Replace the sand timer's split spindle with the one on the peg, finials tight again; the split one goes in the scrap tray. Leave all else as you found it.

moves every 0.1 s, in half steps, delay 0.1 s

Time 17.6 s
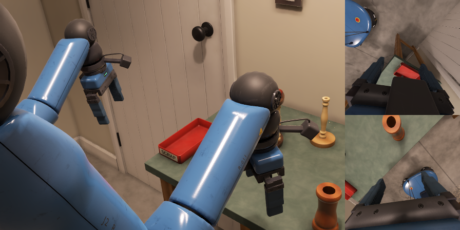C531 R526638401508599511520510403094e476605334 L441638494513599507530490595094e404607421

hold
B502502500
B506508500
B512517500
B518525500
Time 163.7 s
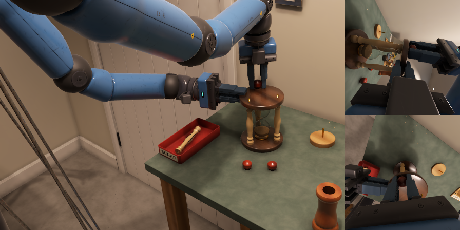C531 R543638507500600500599500483022e499572440 L533640500590500456500400500013e423603486

R500498500500522500500
hold
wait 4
R499496498
hold
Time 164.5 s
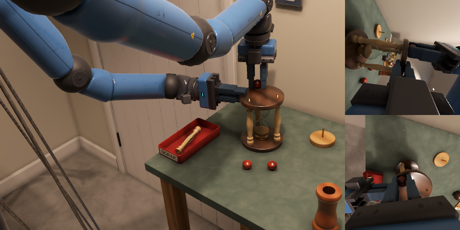C531 R543638507500600500594500465022e499572440 L534640500590500456500400500013e423603486

hold
R500496500500500500510
R500496500500500500508
hold
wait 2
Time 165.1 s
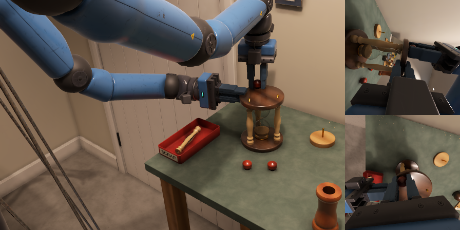C531 R543638507500600500594500465022e499573440 L534640500590500456500400500013e423603486

hold
R499502498500492500500
R499502498500456500500
R500500500500418500500
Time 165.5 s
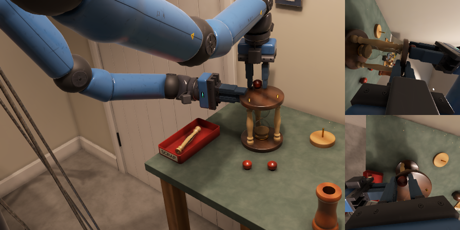C531 R543637507500600500595500468030e499573440 L534640500590500456500400500013e423603486

R500498500500400500500
R499498498500396500500
R499500498500396500500
R500500500500398500500
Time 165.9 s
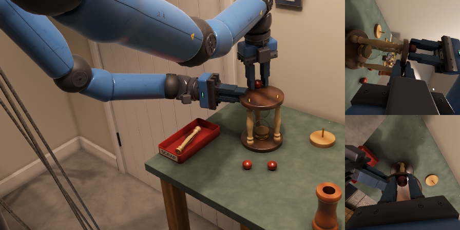C531 R543637507500600500593500537030e499573440 L534640500590500456500400500013e423603486

R500500500500398500500
R500500500500396500500
R499500498500396500500
R500498500500398500500
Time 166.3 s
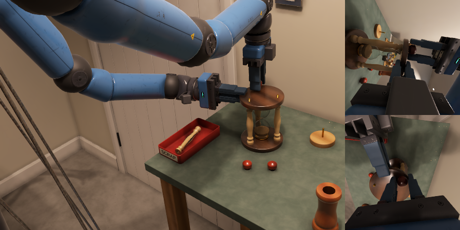C531 R543638507500600500539500592030e499573440 L534640500590500456500400500013e423603486

R500498500500398500500
R500498500500396500500
R499500498500396500500
R499500498500398500500
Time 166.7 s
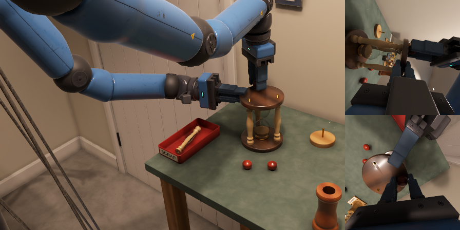C531 R543637507500600500461500592030e499572440 L534640500590500456500400500013e423603486

R500500500500398500500
R500498500500396500500
R500498500500396500500
R499500498500396500500
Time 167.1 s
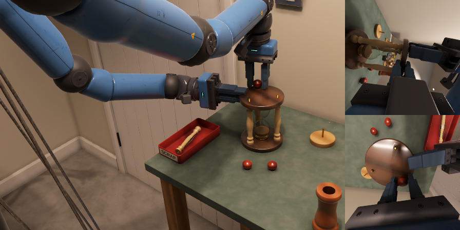C531 R543637507500600500407500537030e499572440 L534640500590500456500400500013e423603486

R498500501502398499500
R498500501502398499500
R500498500499396498500
R499498498499396498500
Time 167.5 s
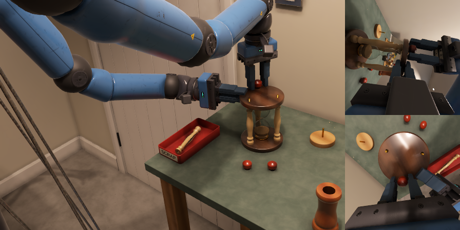C531 R543638507500600501408500460030e499573440 L534640500590500456500400500013e423603486

R499500498500398500500
R500500500500404500500
R500498500500440500500
hold
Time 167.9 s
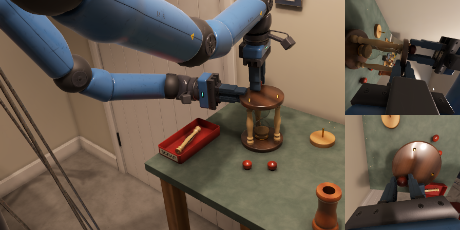C531 R543638507500600500463500407030e499573440 L534640500590500456500400500013e423603486

hold
R500500500500500500469
hold
hold
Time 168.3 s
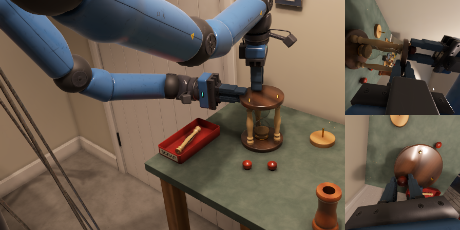C531 R543638507500600500472500404030e499572440 L534640500590500456500400500013e423603486

hold
hold
hold
R500498500500508500500
R500498500500546500500
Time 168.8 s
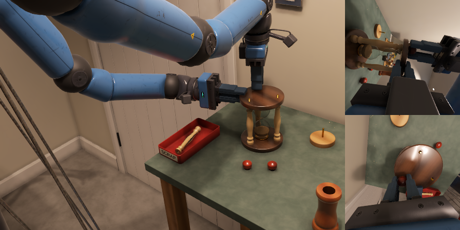C531 R543638507500600500471500404022e499572440 L534640500590500456500400500013e423603486

R500498500500588500500
R500498500500604500500
R500498500500606500500
R500498500500608500500
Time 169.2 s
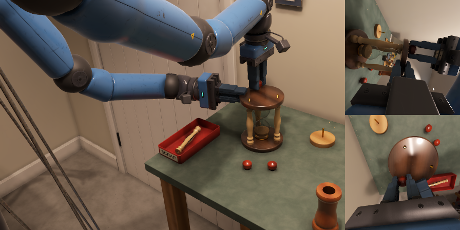C531 R543638507500600500425500434022e499572440 L534640500590500456500400500013e423603486

R499498498500608500500
R499498498500608500500
R500498500500600500500
R500498500500562500500
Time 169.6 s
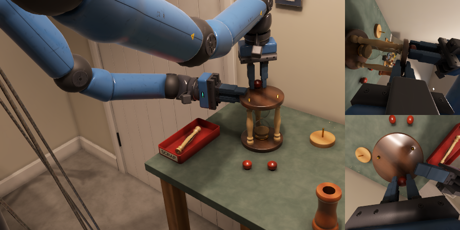C531 R543638507500600500400500510022e499573440 L534640500589500455500400500013e423603486

R500498500500524500500
hold
hold
R500498500500502500513
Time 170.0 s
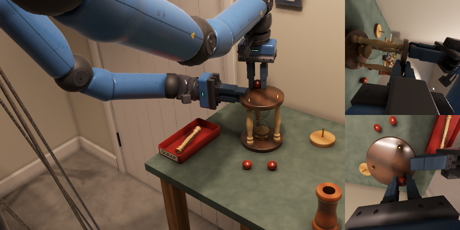C531 R543638507500600500407500536022e499572440 L534640500589500455500400500013e424602486

hold
hold
hold
R499500498
hold
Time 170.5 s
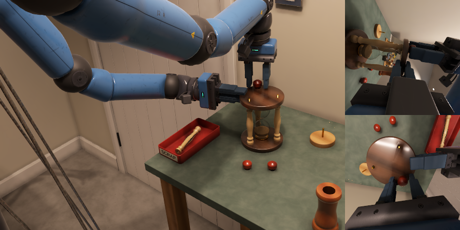C531 R543637507500600500407500537035e499572441 L534640500590500456500400500013e423603486

R499498498
R499486498
R499472498502498499500
R500466487502492496500
R501468472501482494500
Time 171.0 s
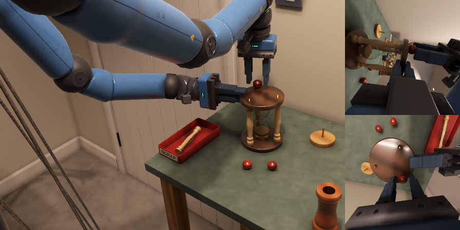C531 R543633507501600501407500536035e498573440 L534640500590500455500400500013e423603486

R503480458502474493500
R505494449504468492500
R504500445503466490500
R502500446503466490500
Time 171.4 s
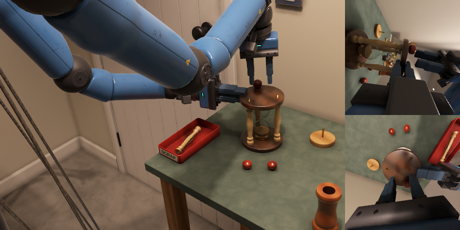C531 R544630497506600504401506515035e495584431 L534640500590500455500400500013e423603486

R504500448503466490500
R504500448504466489500
R502500449504466489500
R503502450503466490500
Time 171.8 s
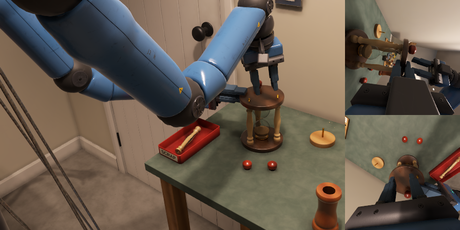C531 R544630485513599510402514489035e490594420 L534640500590500455500400500013e423603486

R504506455503466490500
R502512459503466490506
R501518464503466490500
R500522470501466492500
